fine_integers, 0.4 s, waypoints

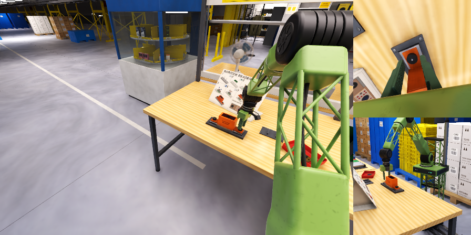R 871 98 55, 0 0 -100, -89 45 0, 37. Base. Camera 22 226 666, 76 29 -58, 35 -93 0
87063,9823,5451,16391,-26778,-72,3742,0,0,0

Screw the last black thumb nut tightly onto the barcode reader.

87161,9841,12899,16393,-26779,-71,3742,-2,-15,-1
